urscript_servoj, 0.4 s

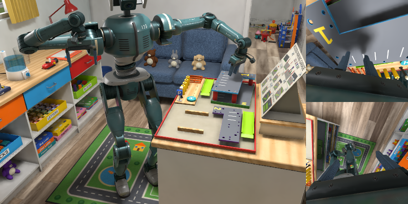R joints 139 86 -101 138 -58 112 -111, 239 -313 347, 0 -1 -100, -19 -98 1, 110. L joints 65 98 -83 89 -85 89 5, 252 591 132, -28 -7 -96, 25 -97 0, 42. Torso joints 392. Base. Camera 1575 -523 800, -82 35 -46, 41 91 -3
servoj([2.4273, 1.4978, -1.7701, 2.4143, -1.0144, 1.9517, -1.9291]) # right
rq_move(0) # right
servoj([1.1402, 1.7099, -1.4476, 1.5507, -1.4790, 1.5589, 0.0877]) # left
rq_move(158) # left
set_torso([0.392])
set_base([0.000, 0.000, 0.0000])

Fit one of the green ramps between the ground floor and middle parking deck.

servoj([1.1570, 1.7824, -1.4923, 2.0482, -1.6301, 1.4709, 0.0510]) # left
rq_move(215) # left
set_base([0.000, 0.000, 0.0001])
